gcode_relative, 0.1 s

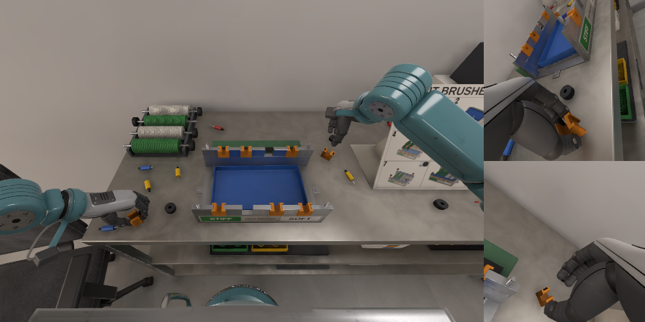R 524 -260 993, 0 0 -100, 98 -22 0, 36, tips 15 21 125, 21 72 125, 4 72 125. L 329 278 882, 0 0 -100, -63 78 0, 16, tips 15 -30 124, 21 -61 125, 4 -61 125. Base. Head 0 52. Camera 143 0 1358, 62 0 -78, 0 -100 0

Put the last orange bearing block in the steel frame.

T1 G91 G1 X0.0 Y0.0 Z0.0 A0.0 B0.0 C0.0 S35.6
T2 G91 G1 X15.3 Y-11.9 Z14.3 A0.0 B0.0 C1.7 S1.6
